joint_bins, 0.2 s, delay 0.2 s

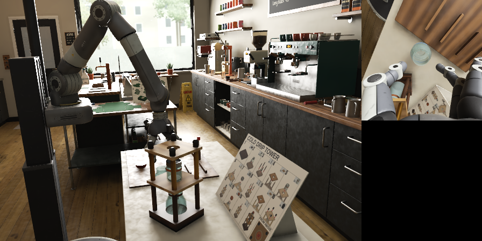R joints 42 37 6 119 -13 29 -64, 436 -273 943, 1 1 -100, 90 43 2, 74, tips 0 -50 176, 30 123 159, 0 47 178, -30 122 159. Torso joints 886. Base. Camera 119 -1527 1427, 30 92 -25, 95 -32 -4

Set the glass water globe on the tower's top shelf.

128 132 127 127 128 125 129 124 128 128 128 128 128 128 128 128 128 128 128 128 128 128 128 128
